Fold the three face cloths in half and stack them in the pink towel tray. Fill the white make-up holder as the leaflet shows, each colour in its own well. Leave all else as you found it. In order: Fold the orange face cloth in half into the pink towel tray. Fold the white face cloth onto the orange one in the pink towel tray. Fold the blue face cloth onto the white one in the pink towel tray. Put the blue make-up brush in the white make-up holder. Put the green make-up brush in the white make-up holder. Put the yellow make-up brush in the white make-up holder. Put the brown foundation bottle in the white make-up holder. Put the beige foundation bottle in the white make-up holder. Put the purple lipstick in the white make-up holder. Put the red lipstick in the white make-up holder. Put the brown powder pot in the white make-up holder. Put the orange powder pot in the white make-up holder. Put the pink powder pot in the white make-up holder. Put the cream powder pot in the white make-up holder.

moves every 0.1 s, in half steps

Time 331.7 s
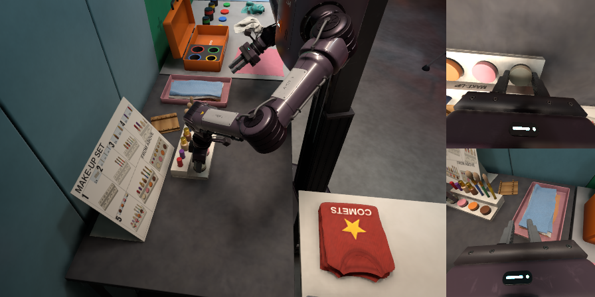C548 R500695551422557475470501595026e539608620 L468729441486599502486500401047e518628385

L503504499
hold
hold
L501500498500500500515
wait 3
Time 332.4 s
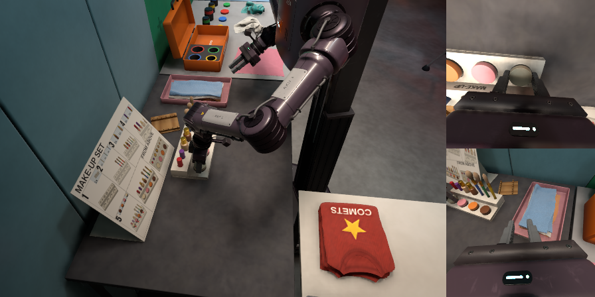C548 R500695551422557475470501595026e539608620 L468730441486599502486500401047e518628386

hold
L502498501
hold
hold
hold
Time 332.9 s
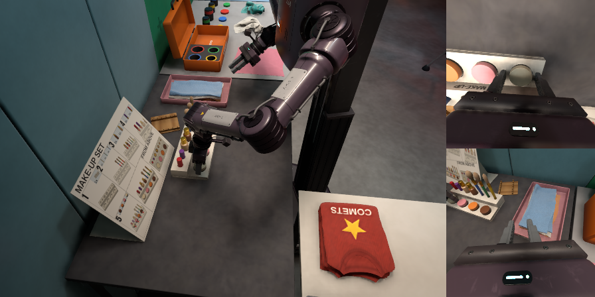C548 R500695551422557475470501595026e539608620 L467730441486599502486500401062e518628386

L503494499
L503488499
L505478498
L507470498
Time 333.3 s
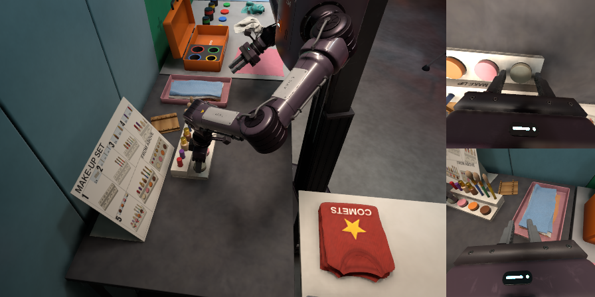C548 R500695551422557475470501595026e539608620 L468726441486599502487500401062e518627385

L510462497
R503498499500500500507 L511456498500500500505
L518452492e504472482
R503498499500500500527 L528450487500500500516e513472477
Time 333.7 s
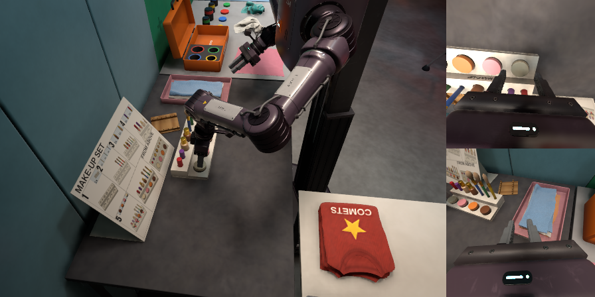C548 R500695551422557475470501595033e539608620 L471716440486599502486500401063e520622381

L542448477e529476468
R503500499502500501532 L554448469500500500518e539474463
L560450464
R503498499500500500524 L562450465500500500511
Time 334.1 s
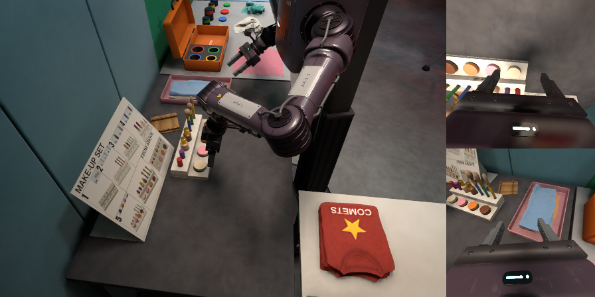C548 R500695551422557475470500595079e539608620 L483705433485599502487500401095e529616372

L561450467
R501498498500500500519 L558452468501500498511
L553458470
R503500499500500500505 L545464476
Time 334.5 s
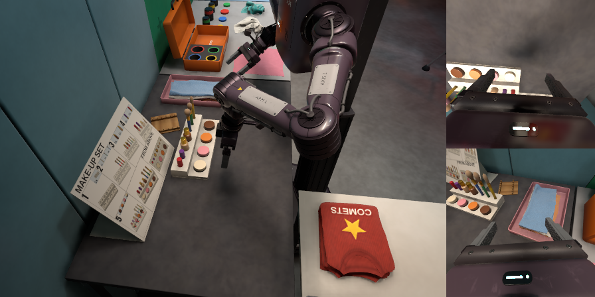C548 R500695550422557475470500595110e539608620 L495695426486599502486500401110e542610365

R502500501 L531474484
L521484490
hold
L503498499
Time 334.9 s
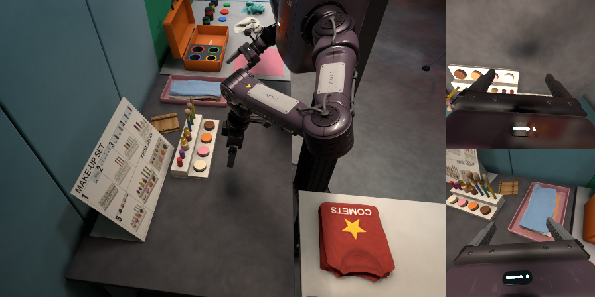C548 R500695550422557475470500595110e539607620 L498692424486599502487500401110e547608363

hold
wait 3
R503500499
R503500497 L502500501
hold
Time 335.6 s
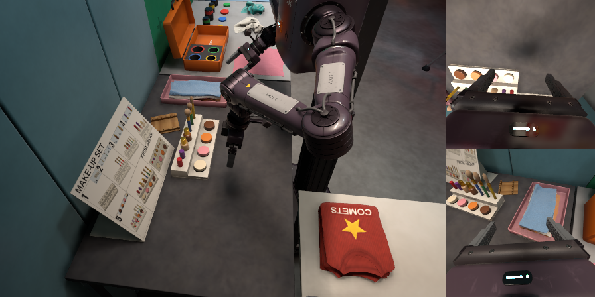C548 R500695550422557475470500595110e539608620 L498692424486599502486500401110e547608363

hold
hold
hold
hold
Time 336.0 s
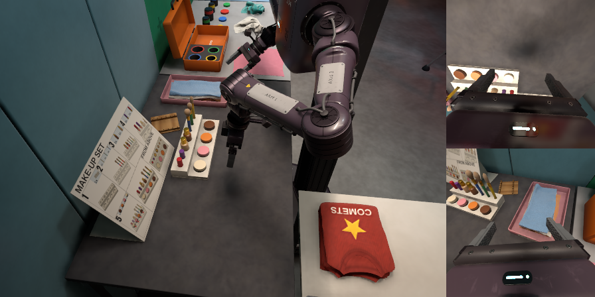C548 R501695550422557475470500595110e539608620 L498692425486599502487500401110e547608363

hold
hold
hold
hold
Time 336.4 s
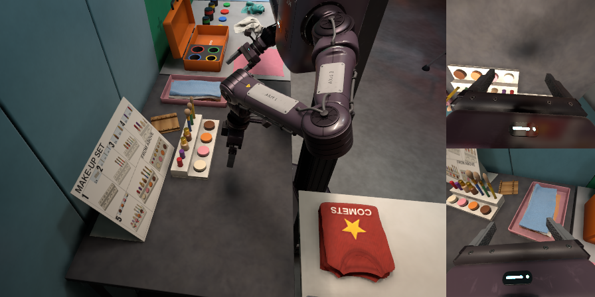C548 R501695550422557475470500595110e539608620 L498692425486599502487500401110e547608363

done
